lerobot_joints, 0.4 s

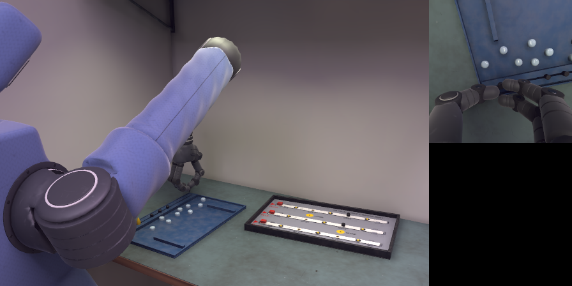R joints 115 2 -128 74 -61 33 5, 898 64 54, 0 0 -100, -92 39 0, 1, tips 0 -14 159, 15 13 162, -15 6 158. Torso joints 538. Base. Camera -410 -719 635, 86 44 -26, 44 -90 -3
{"j1.pos": 114.6, "j2.pos": 2.3, "j3.pos": -128.0, "j4.pos": 74.2, "j5.pos": -60.6, "j6.pos": 32.9, "j7.pos": 5.3, "grip.pos": 0, "thumb_x.pos": 0.0, "thumb_y.pos": -13.7, "thumb_z.pos": 158.7, "index_x.pos": 15.2, "index_y.pos": 12.6, "index_z.pos": 161.5, "middle_x.pos": -15.2, "middle_y.pos": 6.5, "middle_z.pos": 158.1, "t1.pos": 538.5, "forward.pos": 0.0, "left.pos": 0.0, "turn_left.pos": 0.0}

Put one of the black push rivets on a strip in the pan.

{"j1.pos": 115.7, "j2.pos": 10.4, "j3.pos": -126.6, "j4.pos": 79.0, "j5.pos": -63.7, "j6.pos": 30.3, "j7.pos": 0.4, "grip.pos": 0, "thumb_x.pos": 0.0, "thumb_y.pos": -8.5, "thumb_z.pos": 155.7, "index_x.pos": 15.2, "index_y.pos": 5.1, "index_z.pos": 158.0, "middle_x.pos": -15.2, "middle_y.pos": 6.4, "middle_z.pos": 158.0, "t1.pos": 538.4, "forward.pos": 0.0, "left.pos": 0.1, "turn_left.pos": 0.0}
